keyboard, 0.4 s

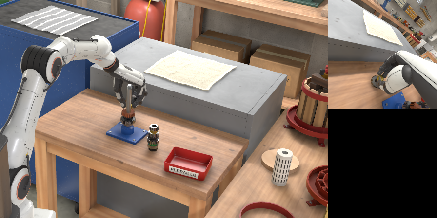R -67 1030 1932, 2 100 2, 92 -3 40, 18, tips 21 47 177, 33 85 178, 8 87 178, -14 61 80, -31 59 73. Camera 1088, 3 48 88, 100 -7 0

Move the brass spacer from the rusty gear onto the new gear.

> f23 x15
